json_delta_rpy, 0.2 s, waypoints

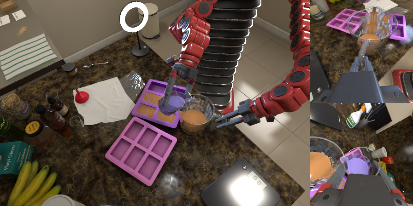R 750 -252 196, 83 -21 -51, 25 -68 69, 72. L 738 -75 74, 12 -70 -71, -99 -16 -1, 16. Camera 1087 -218 743, -52 -16 -84, -17 98 -8

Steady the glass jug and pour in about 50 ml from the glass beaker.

{"right": {"position": {"x": -1.0, "y": 2.8, "z": -0.1}, "rotation": {"roll": -0.4, "pitch": 0.0, "yaw": 0.7}, "grip": 0.78}, "left": {"position": {"x": -0.7, "y": 0.2, "z": -0.4}, "rotation": {"roll": 0.0, "pitch": 0.5, "yaw": 0.1}, "grip": 0.00}}
